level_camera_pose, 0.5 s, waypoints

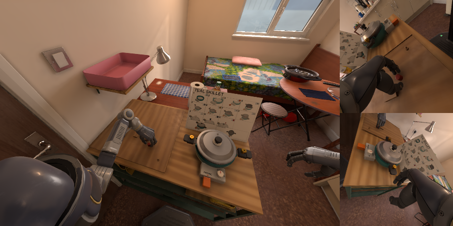R 524 481 174, 0 100 0, -65 -1 76, 39, tips 15 20 124, 24 74 126, 6 74 125, -10 40 66, -21 38 60. L -136 644 386, 0 100 0, -96 0 28, 29, tips 15 -23 124, 24 -66 126, 6 -68 126, -10 -40 66, -21 -39 60. Base. Camera 673, 0 69 72, 100 0 0
R631620293500600500435499576039t500500500i500500500m500500500r500500500l500500500 L466661346500600500404500528029t500500500i500500500m500500500r500500500l500500500 B500500500

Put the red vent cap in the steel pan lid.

Rl500500499 L466662347500600500404500528011t500493500i500513499m500511499l501500500
